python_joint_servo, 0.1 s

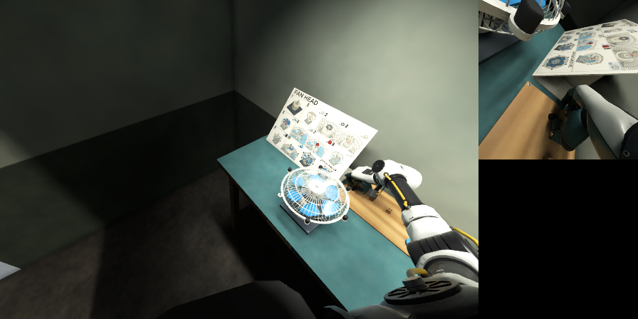R joints 11 51 59 71 -47 -53, 421 -636 17, 5 -20 -98, 96 27 0, 9, tips 18 30 106, 17 64 108, 7 43 74, -10 40 66, -21 39 59. Torso joints 430. Base. Head -15 46. Camera 70 -28 708, 67 -18 -72, -26 -97 0
arm.servo_j([0.196, 0.899, 1.026, 1.243, -0.821, -0.925])
arm.gripper.move(0.009)
arm.move_thumb(0.018, 0.030, 0.106)
arm.move_index(0.017, 0.064, 0.108)
arm.move_middle(0.007, 0.043, 0.074)
arm.move_ring(-0.010, 0.040, 0.066)
arm.move_little(-0.021, 0.039, 0.059)
torso.move(0.430)
base.move(0.000, 0.000, 0.000)
head.move(-0.262, 0.802)

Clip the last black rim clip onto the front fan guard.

arm.servo_j([0.221, 0.878, 0.982, 1.241, -0.816, -0.965])
arm.move_middle(0.007, 0.044, 0.074)
arm.move_little(-0.022, 0.039, 0.060)
head.move(-0.261, 0.802)
